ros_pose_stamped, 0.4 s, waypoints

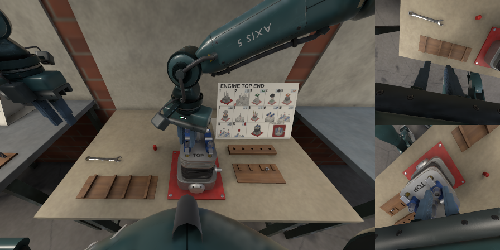R 361 0 246, 1 0 -100, 40 92 1, 21. L 375 331 316, -1 0 -100, 0 -100 0, 29. Base. Head 0 41. Camera 114 0 527, 75 0 -66, 0 -100 0
right_pose: {position: {x: 0.3614, y: 0.0003, z: 0.2462}, orientation: {x: 0.205, y: 0.979, z: 0.003, w: 0.005}}
right_gripper: {position: 0.0212}
left_pose: {position: {x: 0.3745, y: 0.3314, z: 0.3164}, orientation: {x: 1.000, y: 0.002, z: -0.004, w: 0.002}}
left_gripper: {position: 0.0287}
base: {forward: 0.0000, left: 0.0000, turn_left: 0.000}
head: {pan: -0.001, tilt: 0.719}

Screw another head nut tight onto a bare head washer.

right_pose: {position: {x: 0.3621, y: -0.0005, z: 0.2460}, orientation: {x: -0.265, y: 0.964, z: 0.001, w: 0.005}}
left_pose: {position: {x: 0.3743, y: 0.3313, z: 0.3164}, orientation: {x: 1.000, y: 0.002, z: -0.004, w: 0.002}}
base: {forward: -0.0001, left: 0.0000, turn_left: 0.000}
